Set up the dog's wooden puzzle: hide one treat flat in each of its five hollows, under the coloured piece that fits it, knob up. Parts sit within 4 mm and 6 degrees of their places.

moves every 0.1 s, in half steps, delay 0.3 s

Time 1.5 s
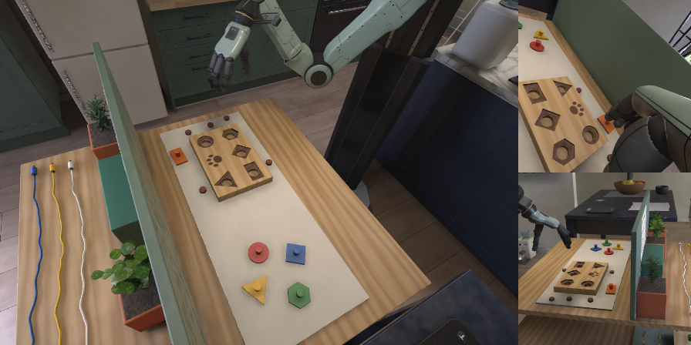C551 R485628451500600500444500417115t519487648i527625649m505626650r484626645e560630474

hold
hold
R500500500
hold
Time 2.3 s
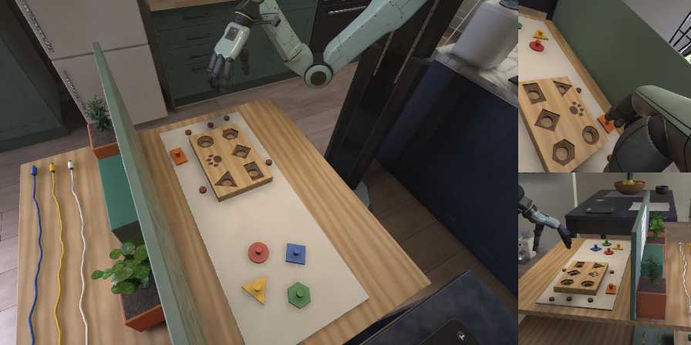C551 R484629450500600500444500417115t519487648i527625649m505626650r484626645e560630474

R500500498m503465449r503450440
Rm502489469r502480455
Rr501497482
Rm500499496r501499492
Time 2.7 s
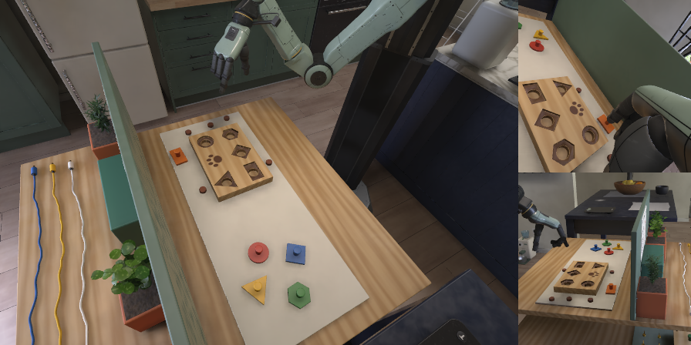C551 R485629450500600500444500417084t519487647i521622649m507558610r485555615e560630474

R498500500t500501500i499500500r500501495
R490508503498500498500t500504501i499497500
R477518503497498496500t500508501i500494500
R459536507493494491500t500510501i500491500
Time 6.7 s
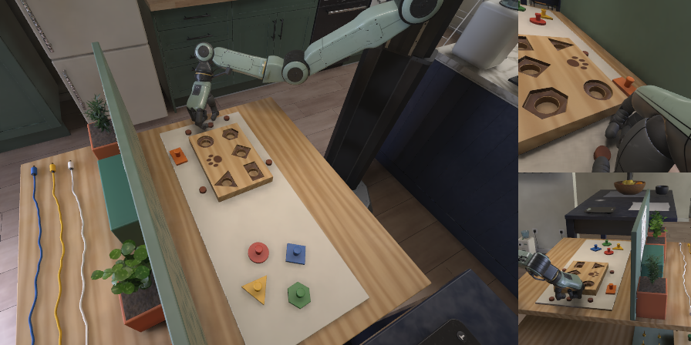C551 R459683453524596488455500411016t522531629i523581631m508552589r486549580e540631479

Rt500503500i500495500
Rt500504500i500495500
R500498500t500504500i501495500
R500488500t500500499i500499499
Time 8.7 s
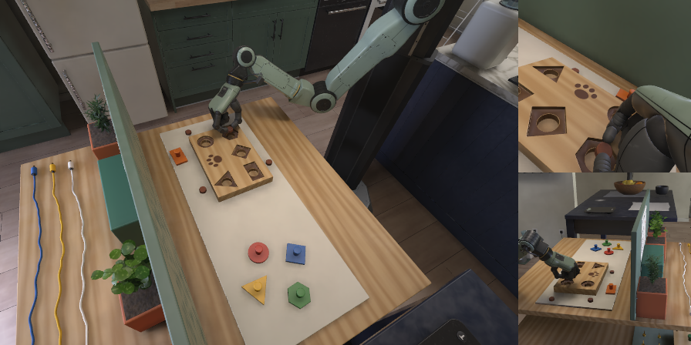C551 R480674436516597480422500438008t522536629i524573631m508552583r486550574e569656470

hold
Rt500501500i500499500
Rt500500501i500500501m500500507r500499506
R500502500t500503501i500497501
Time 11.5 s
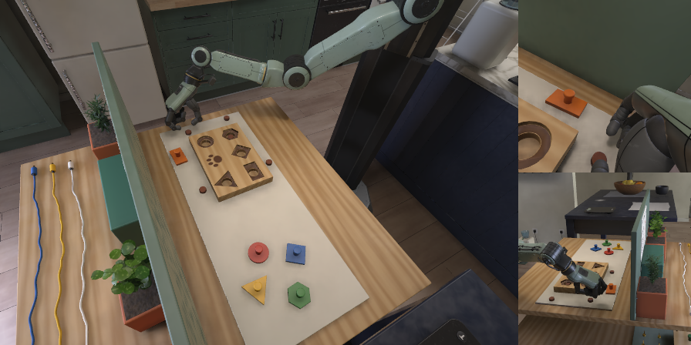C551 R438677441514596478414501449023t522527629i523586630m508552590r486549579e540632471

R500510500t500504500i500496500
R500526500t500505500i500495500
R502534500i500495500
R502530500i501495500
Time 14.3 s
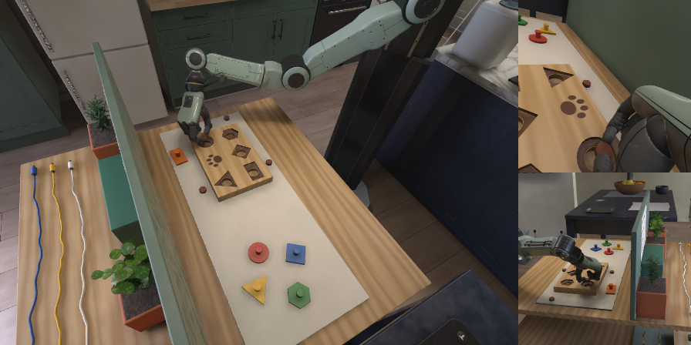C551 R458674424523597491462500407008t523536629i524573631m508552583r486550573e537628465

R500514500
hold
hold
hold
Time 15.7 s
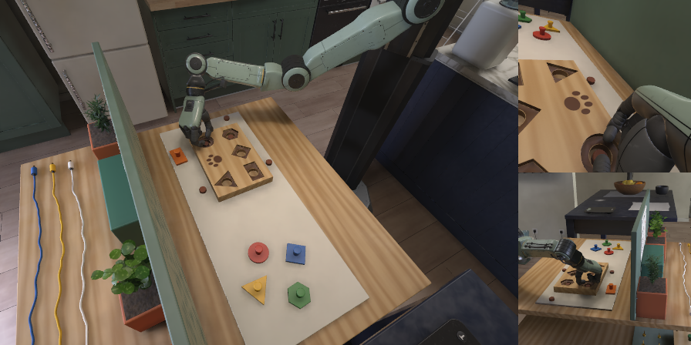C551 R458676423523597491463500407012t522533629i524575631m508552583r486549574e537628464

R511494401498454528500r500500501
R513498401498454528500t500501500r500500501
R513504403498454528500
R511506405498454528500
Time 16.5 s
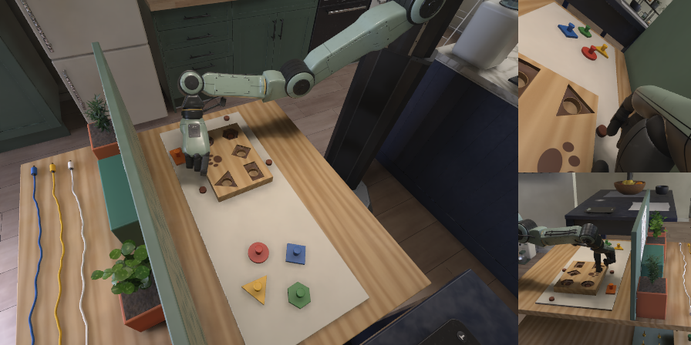C551 R461673388492600494523496403024t522526629i522586630m508552589r486549579e536621445

R502510484499492506500
hold
hold
R500516502498500500500t500502500i500498500
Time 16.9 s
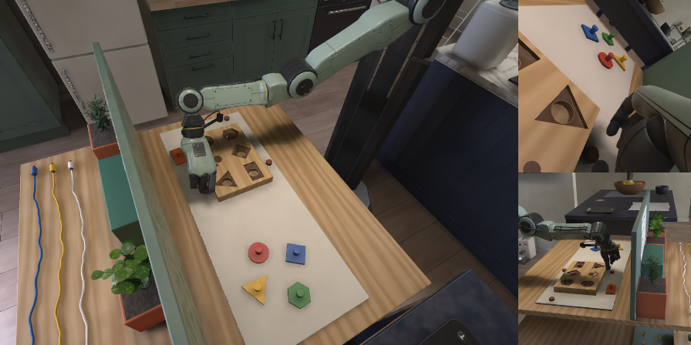C551 R463677374481598491544500410024t522526629i522586630m508552589r486549579e535616436

R500532502t500505500i501495500
R500532500
R500524500t500504500i501495500
R500514500500500502500i500495500
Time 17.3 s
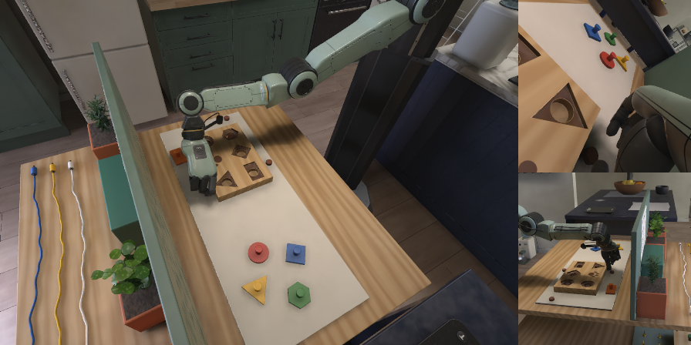C551 R463678373480597490545500411023t522527629i522586630m508552589r486549579e535615436

R500506500i500495500
Rt500502500i500495500
Rt500503500i501495500
Rt500504500i501495500
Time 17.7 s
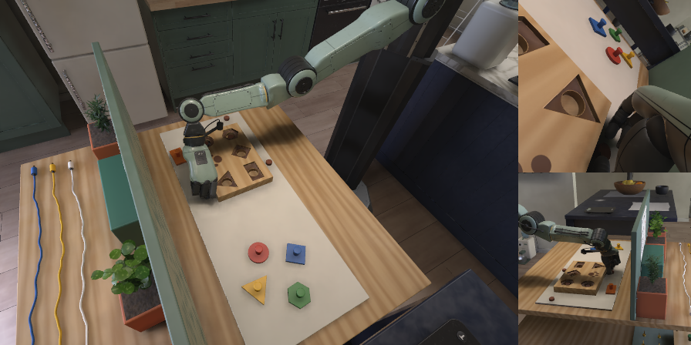C551 R463684373480597489545500411015t522532629i523579630m508552589r486549579e535615436

R500498500t500504499i501495500
R500488500t500504499i500495500
R500476500t500501499i500498499r500500499
R500462500i500498498m500500497r500500497
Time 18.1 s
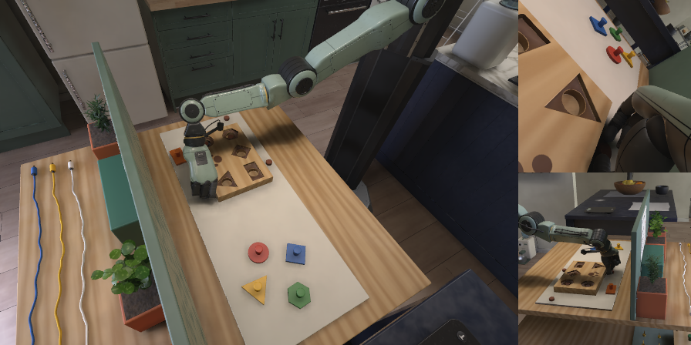C551 R463684373480597489545500411009t522535629i524573631m508552589r486549579e535615436

R504454501m500500496r500500496
R516458504
R529468508500502498500m500500497r500501497
R539476511500504498500
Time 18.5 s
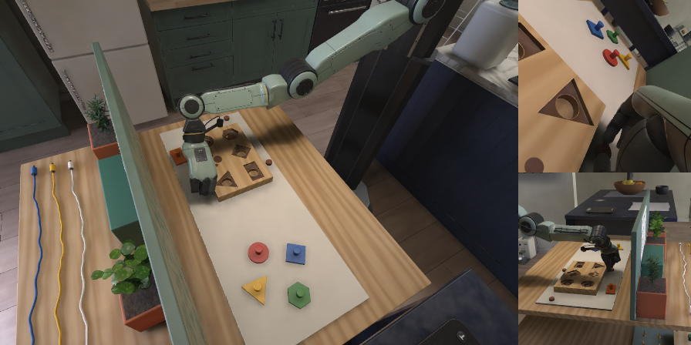C551 R462679373479597489545500411008t522535629i524572631m508552589r486549578e535616436

R547484514500504500500
R556492518500504500500m500500498r500500499
R556498518500504498500
R548510515500504498500
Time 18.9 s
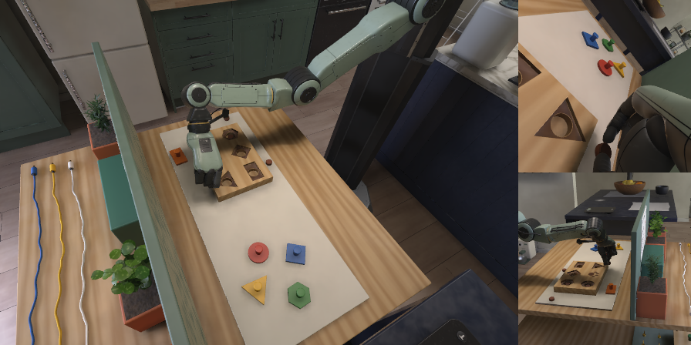C551 R468671375479597490544500410008t522535629i524573631m508552584r486549574e541625438

R535522511500504498500
R520530505
R506532501
R500528500
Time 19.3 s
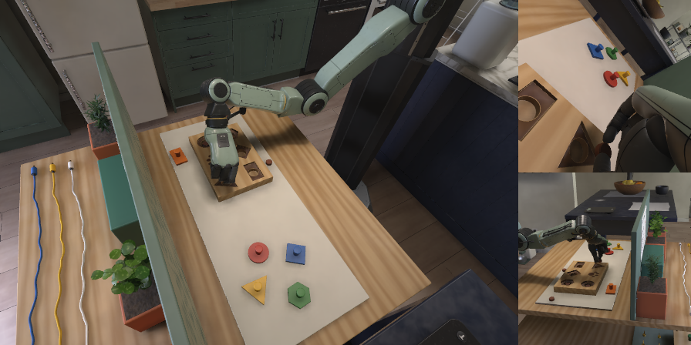C551 R480671379478597490541500409008t522535629i524573631m508552582r486549573e551638442

R500516500
R500506500
hold
hold
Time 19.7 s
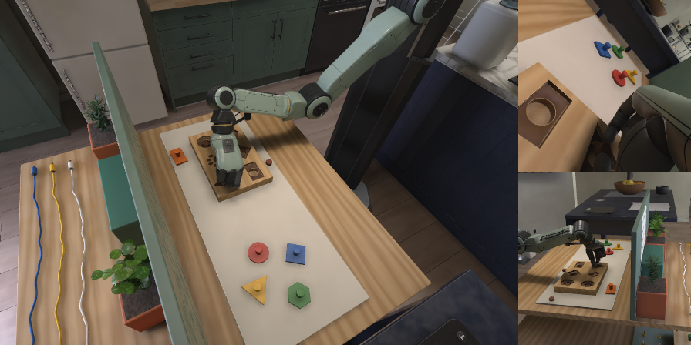C551 R482677379479597491540500408008t522535629i524573631m508552582r486549573e554641443

R500500500
R498502498t500500499i500499500
Rt500499500i500501500
R500496500
R500482500t500499501i500502500
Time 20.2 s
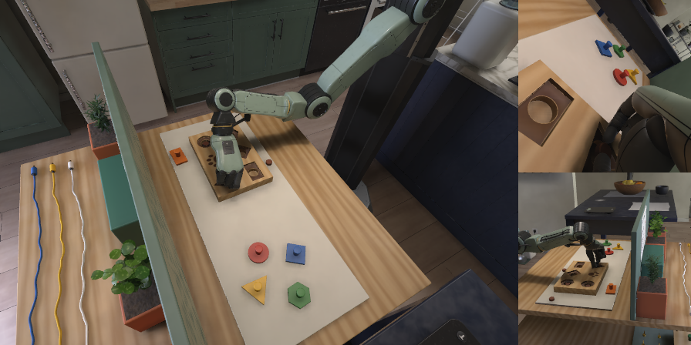C551 R482678379479597491540500408008t522535629i524573631m508552582r486549573e554641443

R502470498500502500500t500496500i499506500m500500503r500499503
R513470482498510498500t500493500i499509500m500500505r500499505
R526478459499520496500t500493499i499509499m500500506
R541484433499534496500t500496500r500500503
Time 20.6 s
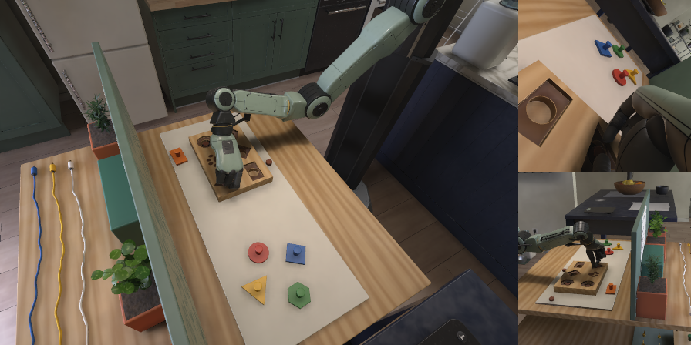C551 R482677379479597491540500408010t522534629i524574631m508552582r486549573e554641443

R554484410499546494500t500500499m500500502r500500502
R562488401497552492500t500501500i500501500m500500501
R562492399495552493500
R562496399495552493500
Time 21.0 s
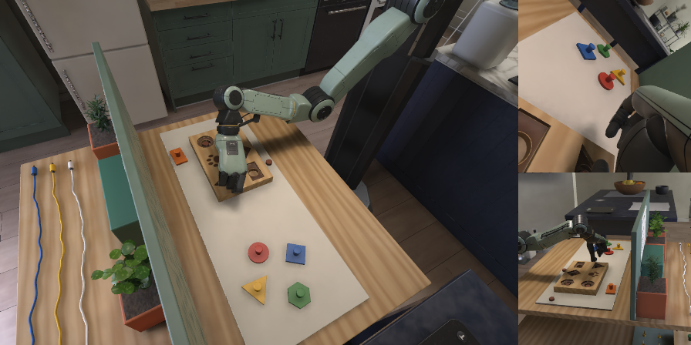C551 R487671370480598493524498403022t522527629i523583630m508552588r486548578e558643439

R562496399497554494500
R562498399497554494500
R562498397495552493500
R560500401497550494500
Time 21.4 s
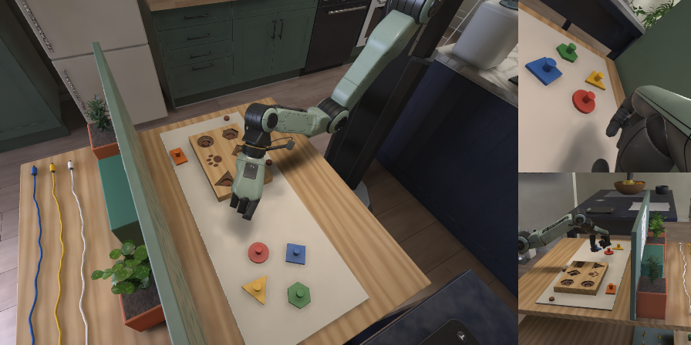C551 R501669348485599498484496401022t522528629i523584630m508552589r486548579e570647430

R559504403497550494500
R559506403497550496500
R559508405497550494500
R554508412497548494500
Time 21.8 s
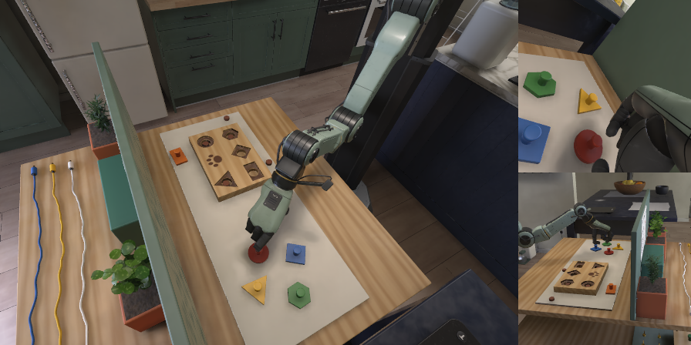C551 R515669326492600501446496416022t522528629i523584630m508552589r486548579e580645418

R549510422497542496500
R539514437498534498500
R528516455498524498500
R518512474498514498500
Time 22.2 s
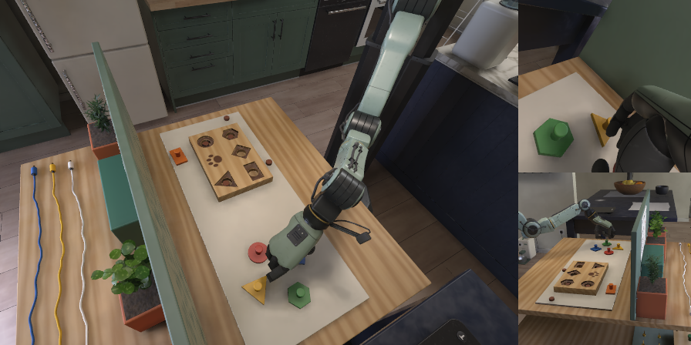C551 R528671305498600501418499443022t522528629i523584630m508552589r486548579e586636402

hold
hold
hold
hold
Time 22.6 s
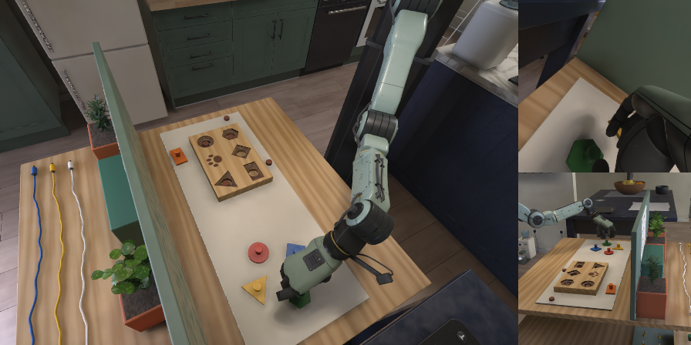C551 R535674295500600500408500460022t522528629i523584630m508552589r486548579e590626392

R500518498t500502500i500498500
R500534498502500500500t500505500i500496501
R500532498i500496501
R500524500i501495500
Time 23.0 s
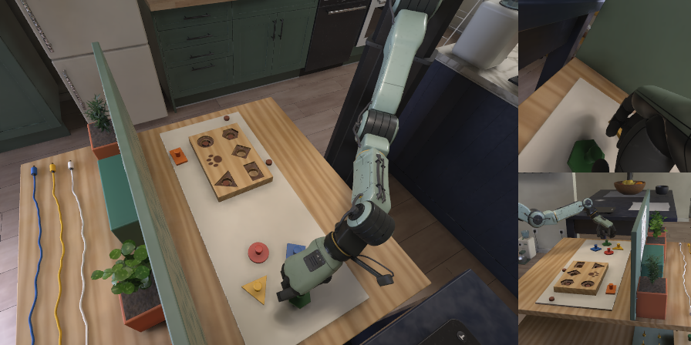C551 R535674295500600499408500460022t522528629i523584630m508552589r486548579e590626392

R500514500t500502500i501495500
R500508502t500502500i501495500
Rt500502500i500495500
R500500500t500503500i500495500
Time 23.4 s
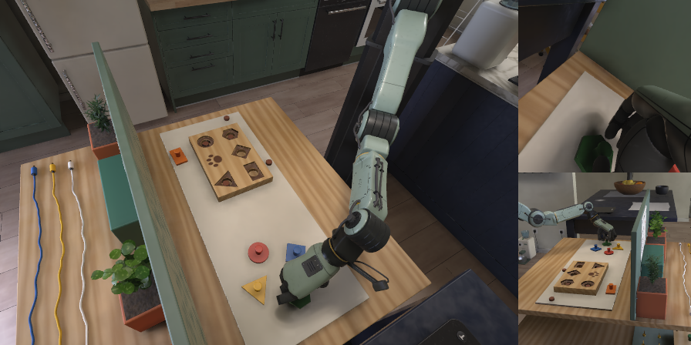C551 R535680294500600500408500460015t522532629i523580631m508552589r486548579e590626391

Rt500503500i501495500
R500498500t500500499i500499499
R500488500t500501498i500498498m500500498r500500498
R497476504t500503498i500497498m500500496r500500496
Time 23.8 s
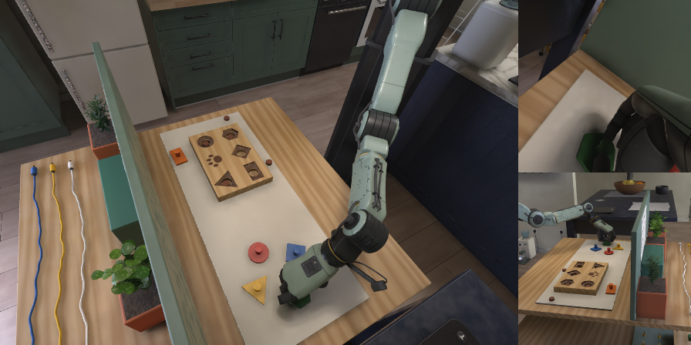C551 R535681294500600500408500460009t522535629i524574631m508552589r486548579e590626391

R491466521t500504499
R484460542m500500496r500500496
R477462564500500500500i501496498m500500496r500500497
R469468579m500500496r500500497
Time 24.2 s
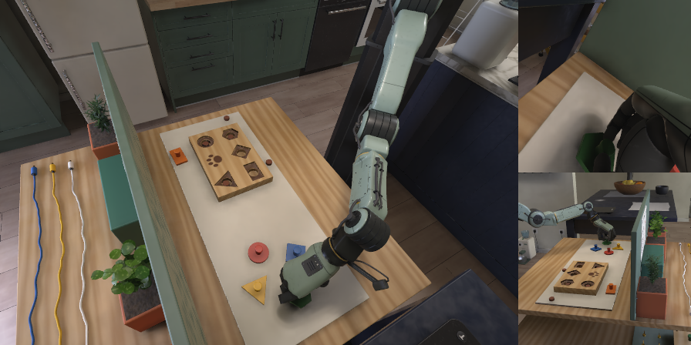C551 R535679295500600500408500460008t522535628i524573630m508552587r486548577e590626392

R464474590m500500496r500501497
R458476601502502500500
R457480609i500496499m500501497r500501498
R457482611502502498500
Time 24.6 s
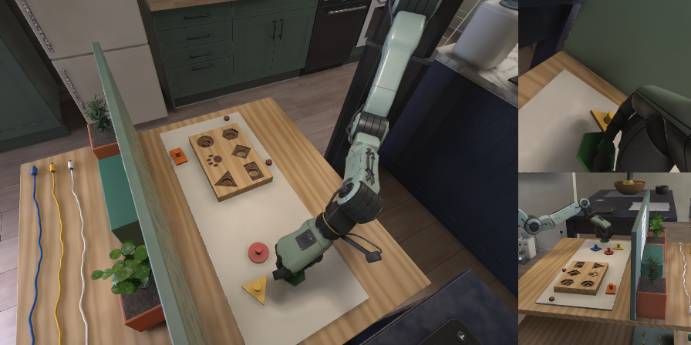C551 R530670308500600500408499460007t522536629i524573630m508552582r486548573e589636401

R457484611r500501498
R457488611
R457490611502502500500
R457490611
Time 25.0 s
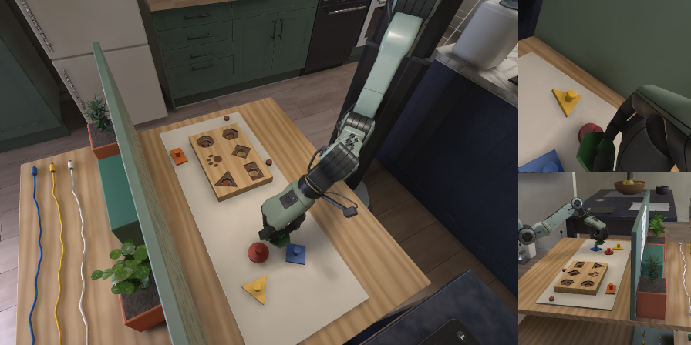C551 R521666331499600499408499461008t522536629i524573630m508553578r486550570e586646414

R457492611502502498500
R457496611
R455496609502502500500
R457498609
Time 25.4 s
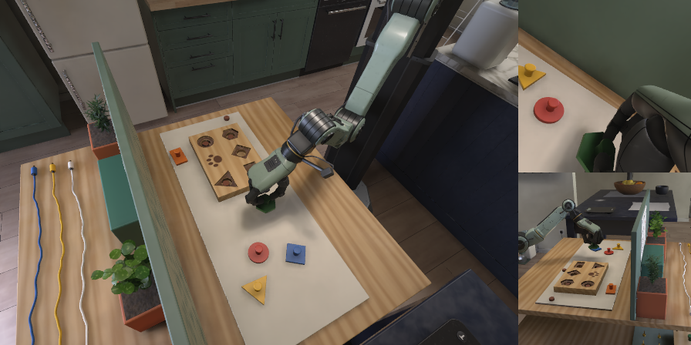C551 R511663356499600499408499462008t522536629i524573631m508553578r486550569e584653428

R459500610
R457500609500502500500
R457504609
R457506609502502498500
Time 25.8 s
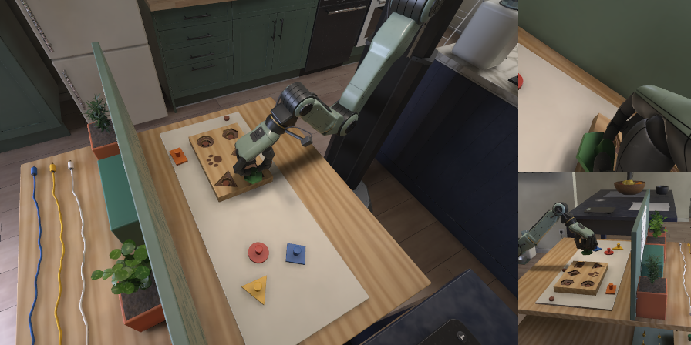C551 R502662380499600500407499463008t522536629i524573631m508553578r486550569e582657440

R459510610
R459512608500502500500
R460516604
R463520596502502500500
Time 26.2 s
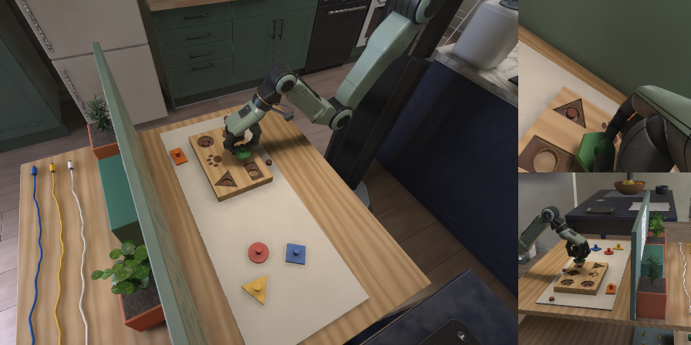C551 R492663405500600500407500464008t522536629i524573631m508553578r486550569e579659450

R471526579502502500500
R479532554
R488526531
R496512512
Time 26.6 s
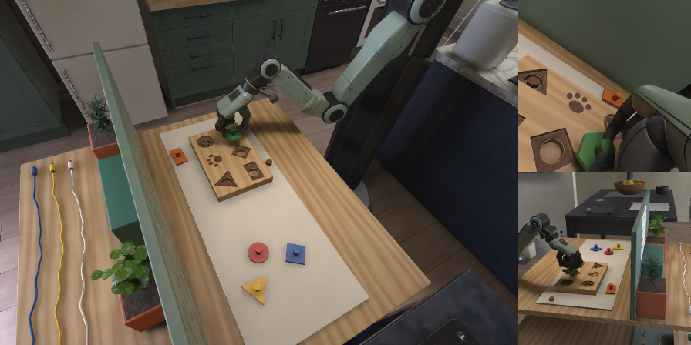C551 R483666428500600500406500465008t522536629i524573631m508553578r486550569e577659460

hold
hold
hold
R500506500504506499500
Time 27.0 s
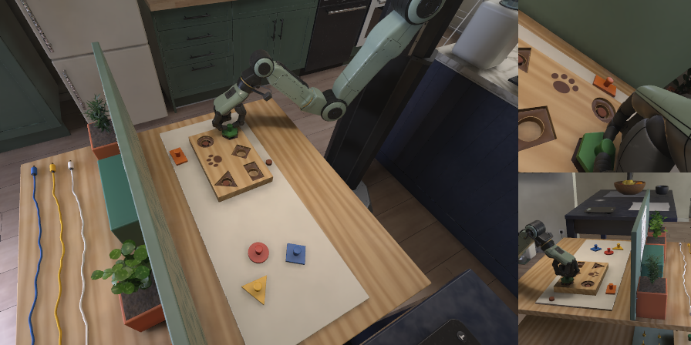C551 R480672436500600500406500465008t522536629i524573631m508553578r486550569e578660463

R500512500507510495500
R500514500
R500512500
R502512500
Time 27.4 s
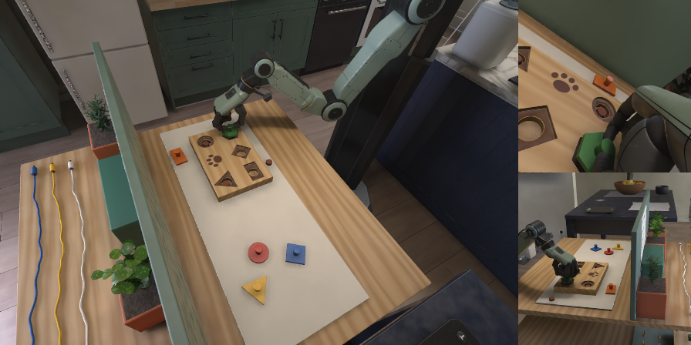C551 R480672436501600501406501467008t522536629i524573631m508553578r486550569e579660463

R502508500
R500504498
hold
R500500500
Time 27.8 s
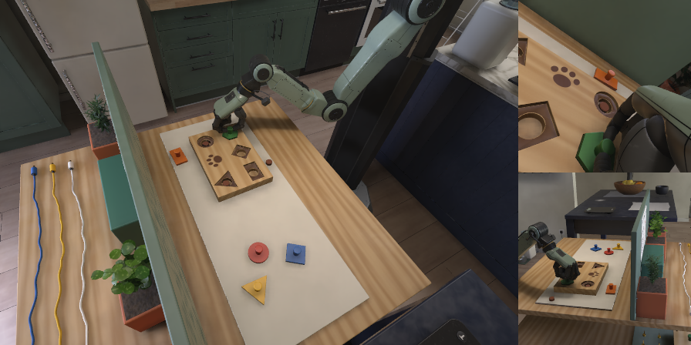C551 R480675437503600503405503469008t522536629i524573631m508553578r486550569e579660462

hold
R500500500500500498500t501502499i501497499
Rt500501500i500499500
R500502500t500499500i500501500
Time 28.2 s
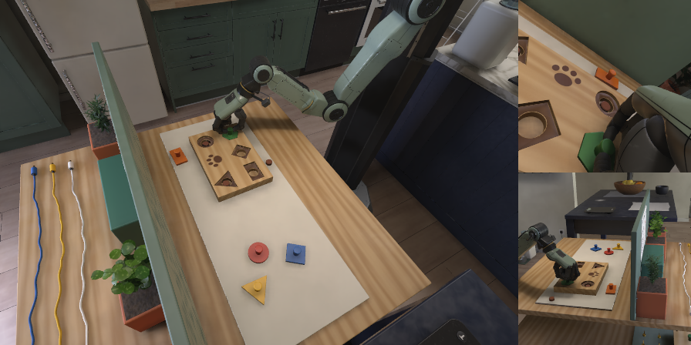C551 R480676436502600503405503469008t522536629i524573631m508553578r486550569e579660462

hold
Rt500499500i500501500
R500498500t500498500i500501500
R500494500t500496500i500503500
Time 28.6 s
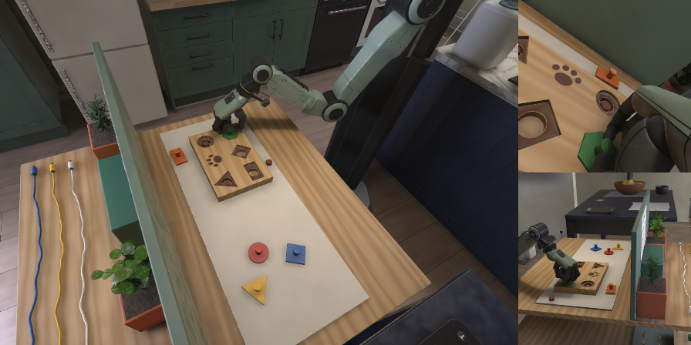C551 R480676436503600503405504469009t522535629i524574631m508553578r486550569e579660462

R500480500t500493501i499508499m500499503r500499503
R499466504t500492500i499511499m500499507r500499506
R495470520496504499500t500495500i499508500m500500507r500498507
R491484539488508500500t500499499m500500507r500499506
R486498571480512499500m500500505r500499505
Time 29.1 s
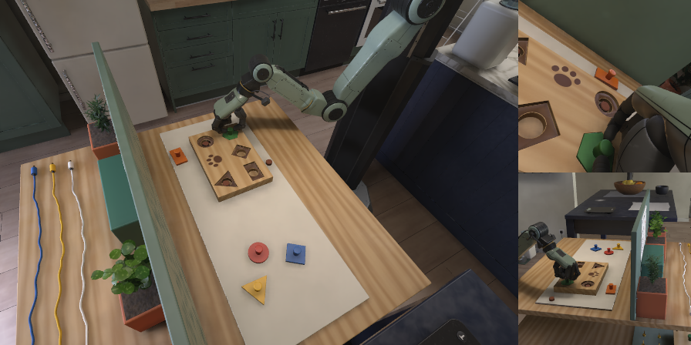C551 R480674436503600503405504469016t522531629i524578631m508553579r486550570e578660462

R482510592476514497500r500500503
R481518596474516497500
R482524588476516499500m500500501
R487528565484512500500
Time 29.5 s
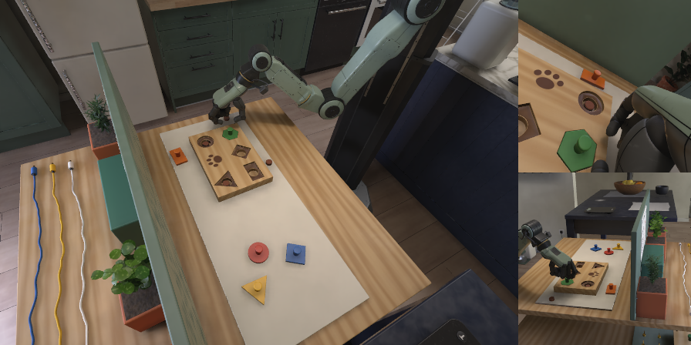C551 R478670445503600494403502475023t522526629i523586631m508552588r486548578e576659466

R493526539490508501500
R498516518
hold
R500500500
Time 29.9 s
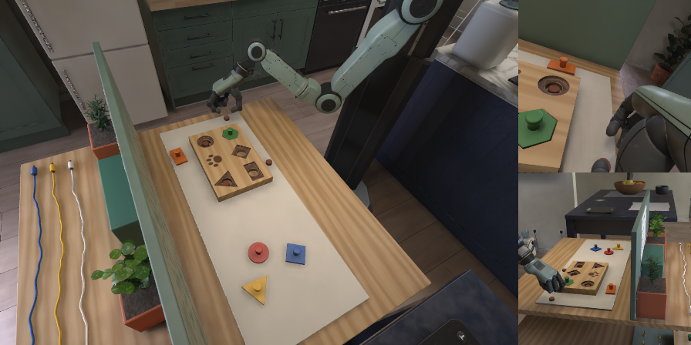C551 R474675463504597477401500485023t522527629i523586631m508552589r486548579e577660475

hold
R500502500t500502500i500498500
R500516500500498498500t500505500i500495500
R500530500
R500532500i501495500
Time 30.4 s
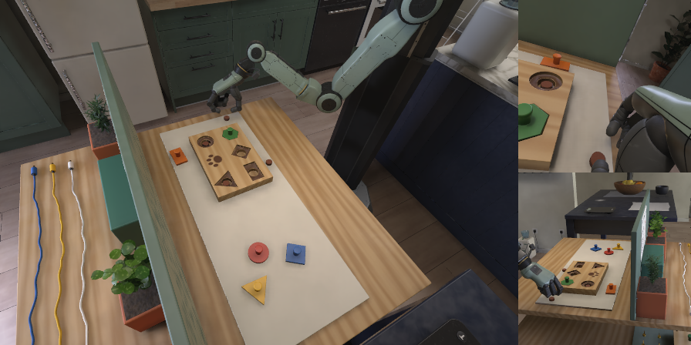C551 R474677465503597475401499486023t522527629i523586631m508552589r486548579e578660476

R500524500t500502500i501495500
R500514500i501495500
R500506500t500502500i501495500
Rt499503500i500495500
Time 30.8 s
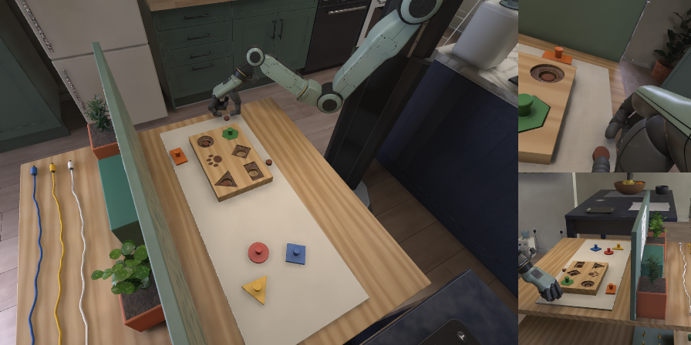C551 R474682465504597475401500485016t523531629i523580631m508552589r486548579e579660476

Rt500504500i500495500
R500500500t500504500i500495500
Rt500502500i500498500
R500490500t500501499i500498499m500500499r500500499
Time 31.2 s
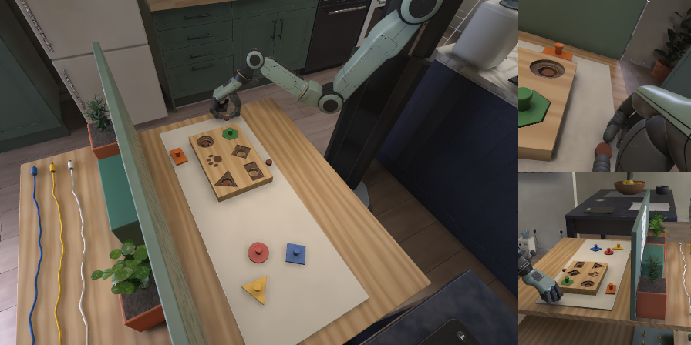C551 R474684466504597475401500486010t522534629i524574631m508552589r486548579e580661476

R501476496m500500497r500501497
R507452481500508500500t501503498i501496498m500500496r500500496
R516436460500516500500m500500496
R525436433500528500500t500503499m500500497r500500497
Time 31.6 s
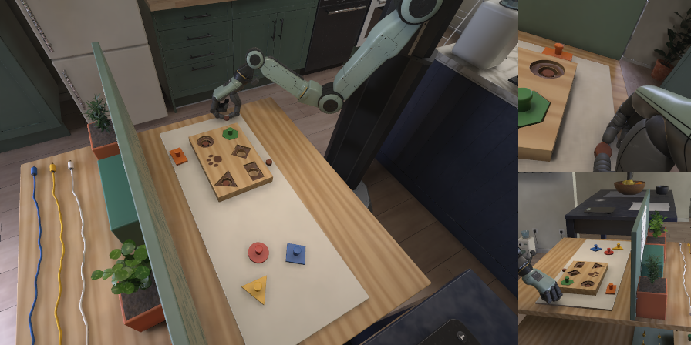C551 R474683466504597475401500486008t522535629i524572631m508552589r486548579e580661476

R532446411500538500500
R535462404500542500500m500500498r500501498
R535474406500540498500
R533486408500538498500
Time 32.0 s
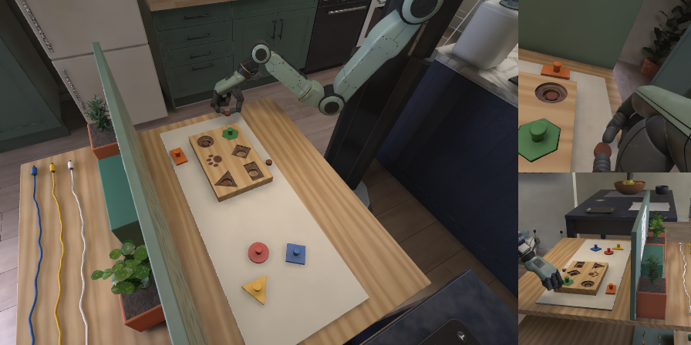C551 R477671457500597474400500499008t523536629i524572631m508552585r486549575e581661472

R533494408500540500500
R532506410500538500500
R532518413500536500500
R526532429500530498500
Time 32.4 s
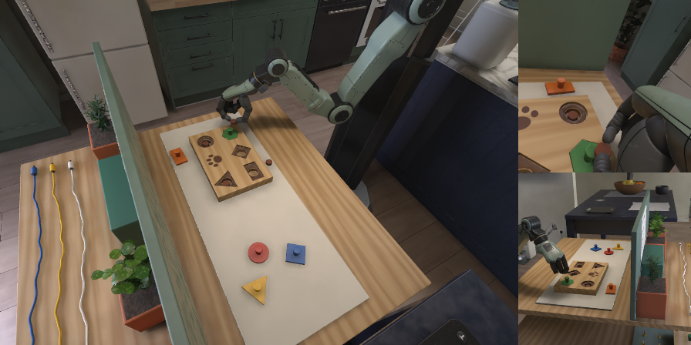C551 R484665436492597476405500530008t522536629i524572631m508552583r486549573e585662461

R517544452498520498500
R507546475498510500500
R503540490
R502530498
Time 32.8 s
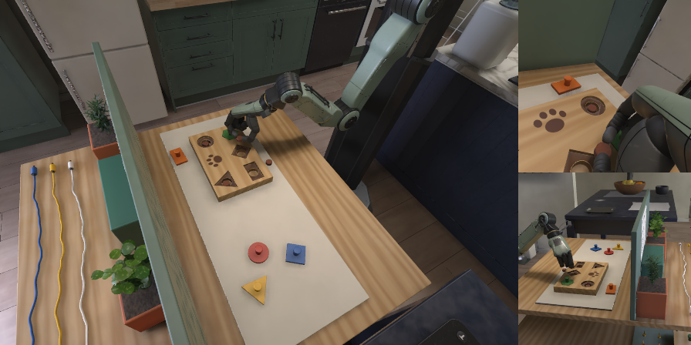C551 R491668417485597479417499556008t522536629i524572631m508552583r486550573e589662452

R500520502
R500510502
R500504500
hold
